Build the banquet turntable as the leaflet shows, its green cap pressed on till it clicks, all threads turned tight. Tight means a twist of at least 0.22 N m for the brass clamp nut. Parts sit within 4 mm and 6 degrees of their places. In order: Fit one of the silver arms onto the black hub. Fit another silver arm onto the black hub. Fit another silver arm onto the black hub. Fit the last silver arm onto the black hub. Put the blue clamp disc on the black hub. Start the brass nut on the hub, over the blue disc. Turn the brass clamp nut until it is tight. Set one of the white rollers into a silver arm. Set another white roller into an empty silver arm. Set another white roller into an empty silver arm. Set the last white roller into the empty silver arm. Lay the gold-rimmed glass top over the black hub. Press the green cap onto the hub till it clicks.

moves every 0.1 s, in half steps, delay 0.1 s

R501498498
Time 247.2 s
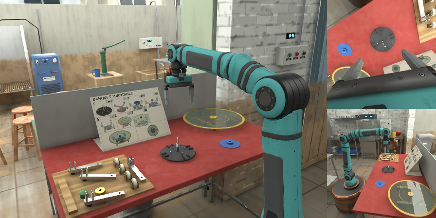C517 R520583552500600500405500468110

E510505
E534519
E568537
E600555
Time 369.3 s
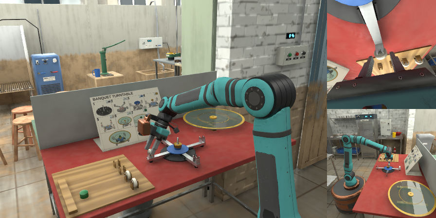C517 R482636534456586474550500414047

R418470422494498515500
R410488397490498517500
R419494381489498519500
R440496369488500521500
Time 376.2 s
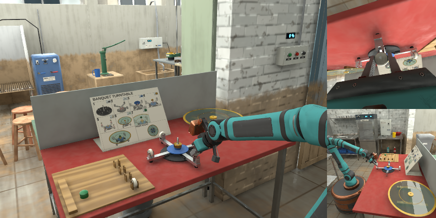C517 R536635524465572560414500449035

R499516497
R501514498
R501508498
hold
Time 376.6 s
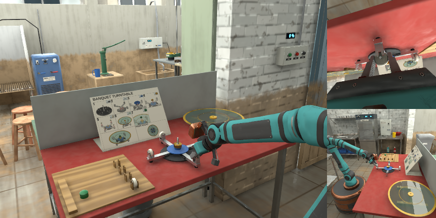C517 R536638524465572560414500449035

hold
hold
R501506498
R501514498
R501516498
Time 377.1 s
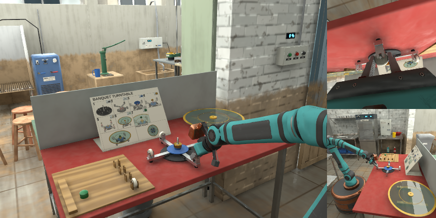C517 R536639524465572560414500449035

R501508498500500500512
hold
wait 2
R500496500
R501482498
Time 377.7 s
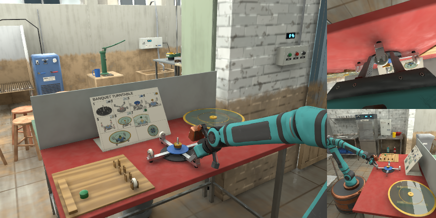C517 R536641524465572560414500449047

R499464497
R494434490498496499500
R482414480498486499500
R455426450495466497500
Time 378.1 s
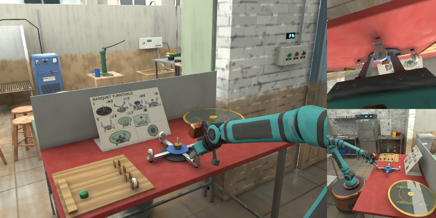C517 R536636523465572560414500449047

R427452421494444494500
R405480402493430493500
R394494400492422491500
R389500404492420491500
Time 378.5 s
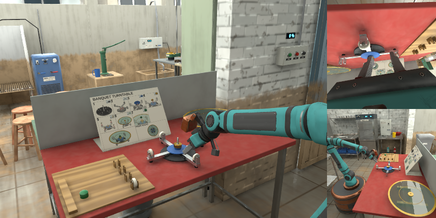C517 R526626512453575546431501428047

R386502408493420490500
R384502415494420490500
R382502422495420489500
R379502429497420488500
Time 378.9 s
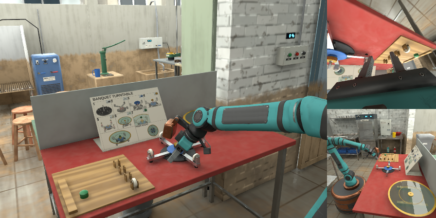C517 R506626496443580518472501404047

R378502437498420490500
R375502444500420490500
R379506451501422490500
R397524464500436492500
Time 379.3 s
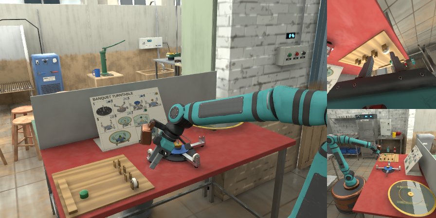C517 R485626485447584491519501402047

R424542474500452494500
R458544486499474497500
R483532494500488500500
hold
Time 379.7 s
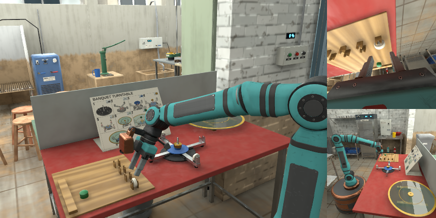C517 R470632480457587476549500413047

R503504499
R503500499500500500500
hold
hold
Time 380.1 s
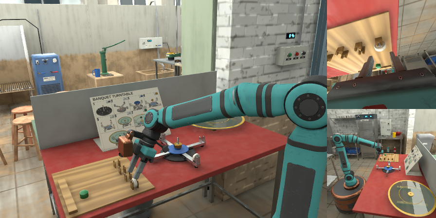C517 R470634480457587475550500414047

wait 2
R501510498
R503524499
R503544499500498500500
R503554499
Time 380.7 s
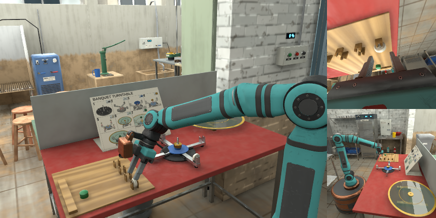C517 R470636480457587475550500414047

R501548498
R503534499
R504516498
hold
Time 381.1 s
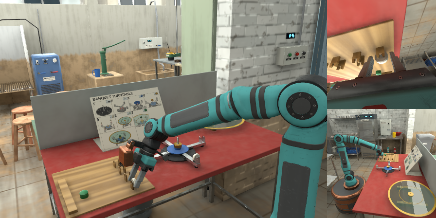C517 R470645480457587474551500414047

hold
R501496498500500500475
hold
hold
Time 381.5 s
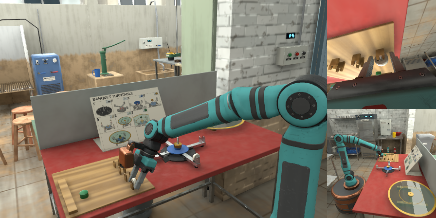C517 R470646480457587474551500414037

hold
R503496499
R503488499
R503476499
R503458499
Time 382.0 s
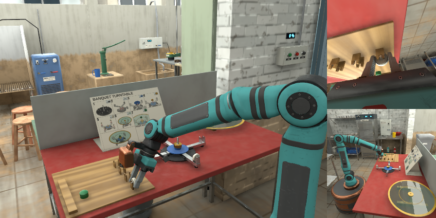C517 R470645480457587474551500414035

R501444498
R501444498
R501456498
R503474499
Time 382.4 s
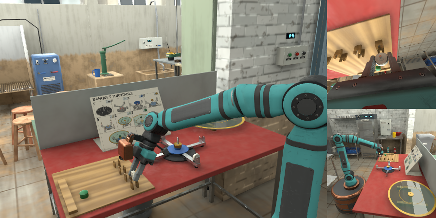C517 R470636480457587475551500414035

hold
hold
hold
R507494509500508500500
R515492521500520500500
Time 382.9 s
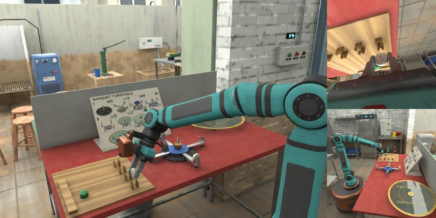C517 R470634480457587474551500414035

R532486544500538500500
R548482562502556501500
R559478578502570501500
R565478585502576501500
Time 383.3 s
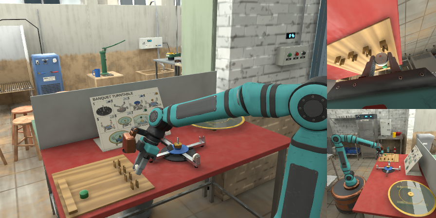C517 R474633486453587483534499406035

R567478590502580500500
R570480591502580500500
R572480592502580500500
R572482592502580500500
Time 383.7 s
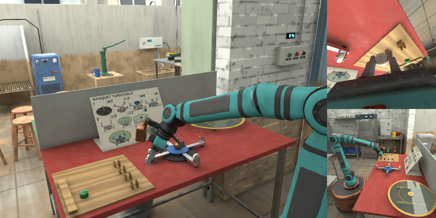C517 R485630502450587506488499401035

R574484591502582500500
R574486590502582499500
R576490589502582499500
R575492589502580499500
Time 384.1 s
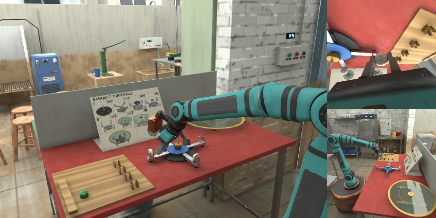C517 R498627518458587528443499418035

R576494588501580499500
R575496587501580498500
R578498585501582498500
R578500584501582498500
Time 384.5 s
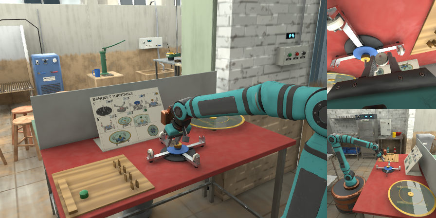C517 R511626533476587544411499454035

R580500583501582498500
R579502583503580497500
R579502581502580498500
R579504579502580498500
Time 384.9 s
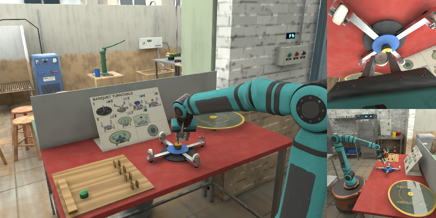C517 R524627548500587549400499501035

R579504579500582498500
R577506577500582498500
R577508577499582498500
R576510573501580497500
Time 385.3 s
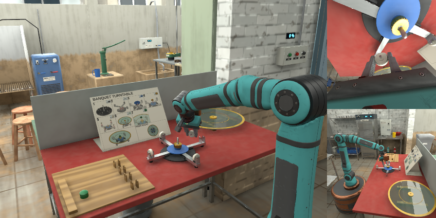C517 R538628562523587544412499548035

R569514566500572497500
R558520555500560497500
R538522536500540497500
R520520517
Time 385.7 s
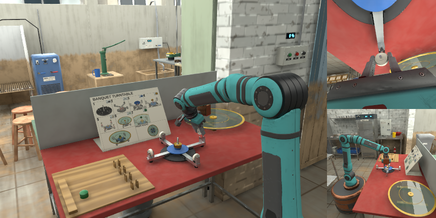C517 R550631574540587529441500581035

R505512503
R501504498500502500500
hold
hold
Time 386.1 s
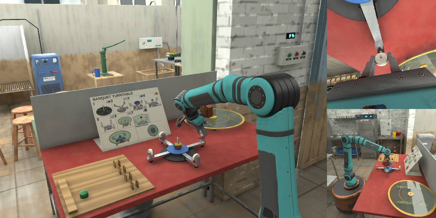C517 R552634576543587526448500586035

hold
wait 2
R501506498
R501512498
R501518498
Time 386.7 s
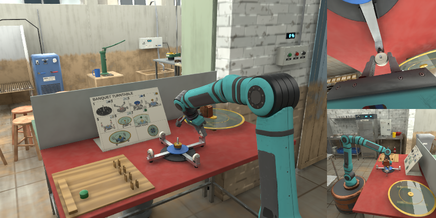C517 R552634576543587525449500586035

R501516498
R501516498
R501512498
R501508498
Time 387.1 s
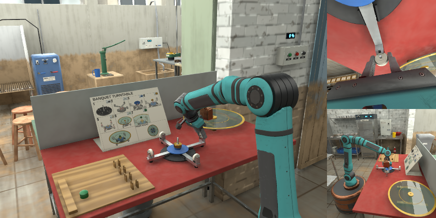C517 R552637576543587525449500586035

hold
hold
hold
R501506498
R501514498
